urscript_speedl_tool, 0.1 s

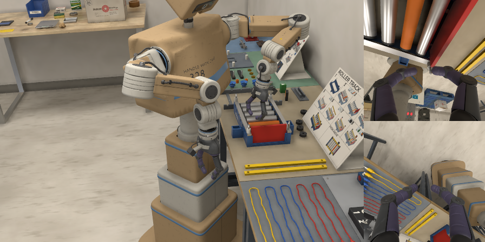R 47 810 1040, 0 100 0, -65 0 76, 27, tips 0 -22 146, 0 21 147. L 270 868 1495, -21 97 -9, 46 2 -89, 28, tips 0 23 130, 0 -22 131. Base. Camera 995, -3 50 86, 100 5 0

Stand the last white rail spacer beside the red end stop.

speedl(in_tool([-0.005, 0.002, -0.002, 0.00, 0.00, 0.00]), a=5) # right
rq_move(200) # right
set_thumb([0.000, 0.000, 0.000]) # right
set_index([0.000, 0.000, 0.000]) # right
speedl(in_tool([0.247, -0.086, -0.049, 0.05, 0.28, -0.18]), a=5) # left
rq_move(198) # left
set_thumb([0.000, 0.000, 0.000]) # left
set_index([0.000, 0.000, 0.000]) # left
set_base([0.000, 0.000, 0.00])
